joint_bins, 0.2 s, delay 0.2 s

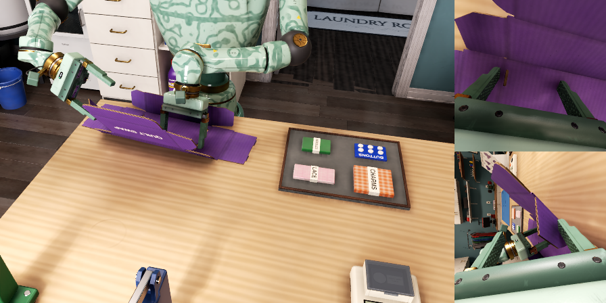R joints 53 42 -50 80 133 -61 18, 573 -145 1037, 28 88 -39, 26 -46 -85, 91. L joints 57 15 -72 88 67 -100 87, 513 34 897, 35 -6 -93, -15 -99 0, 99. Torso joints 388. Base. Camera 1378 324 1588, -76 -15 -63, -20 98 1

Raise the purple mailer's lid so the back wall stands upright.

124 117 129 108 115 147 124 195 128 128 128 128 128 128 128 231 128 128 128 128
